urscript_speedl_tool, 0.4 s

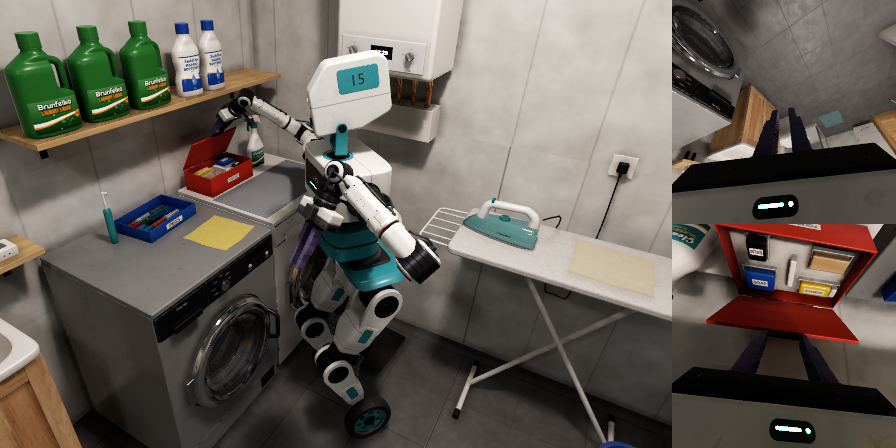R -521 686 1958, -62 70 35, -49 0 -87, 60. L -80 693 974, -40 86 -31, 61 0 -79, 18. Base. Camera 939, 2 51 86, 100 -3 0

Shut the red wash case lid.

speedl(in_tool([0.197, 0.002, 0.001, 0.01, 0.16, 0.00]), a=5) # right
rq_move(141) # right
speedl(in_tool([0.000, 0.000, 0.000, 0.00, 0.00, 0.00]), a=5) # left
rq_move(220) # left
set_base([0.000, 0.000, 0.000])
